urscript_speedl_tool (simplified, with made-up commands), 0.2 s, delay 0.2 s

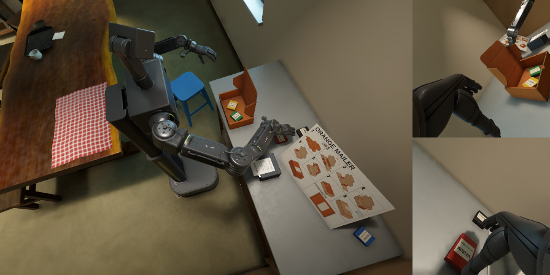R 293 1042 497, 8 100 3, 96 -8 26, 81, tips 13 -11 103, 18 89 104, 3 89 105, -11 90 102, -23 87 86. L -108 903 964, 42 90 -15, -84 44 31, 78, tips 13 6 105, 17 -84 106, 3 -85 105, -11 -85 102, -23 -84 88. Base. Camera 1119, -12 89 43, 99 14 0

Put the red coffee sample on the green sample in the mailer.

right: speedl(in_tool([0.000, 0.000, 0.000, 0.00, 0.00, 0.00]), a=5)
right: rq_move(0)
right: set_thumb([0.000, 0.000, 0.000])
right: set_index([0.000, 0.000, 0.000])
right: set_middle([0.000, 0.000, 0.000])
right: set_ring([0.000, 0.000, 0.000])
right: set_little([0.000, 0.000, 0.000])
left: speedl(in_tool([0.000, 0.000, 0.000, 0.00, 0.00, 0.00]), a=5)
left: rq_move(5)
left: set_thumb([0.000, 0.000, 0.000])
left: set_index([0.000, 0.000, 0.000])
left: set_middle([0.000, 0.000, 0.000])
left: set_ring([0.000, 0.000, 0.000])
left: set_little([0.000, 0.000, 0.000])
set_base([0.000, 0.000, 0.00])
